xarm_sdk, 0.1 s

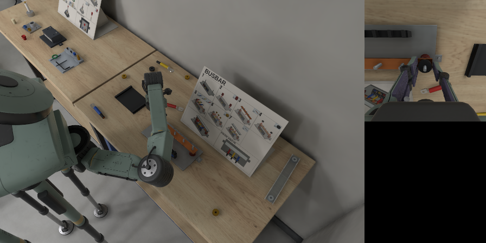R 588 81 65, 0 0 -100, -34 94 0, 35. Base. Camera 368 -636 1086, 25 52 -82, 90 -43 0
arm.set_servo_cartesian([587.9, 80.9, 65.1, -179.9, 0.2, -160.3])
arm.set_gripper_position(251)
base.move(0.0, 0.0, 0.0)

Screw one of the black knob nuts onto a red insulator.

arm.set_servo_cartesian([587.9, 80.7, 65.0, -179.9, 0.1, -160.4])
base.move(0.2, 0.0, 0.0)
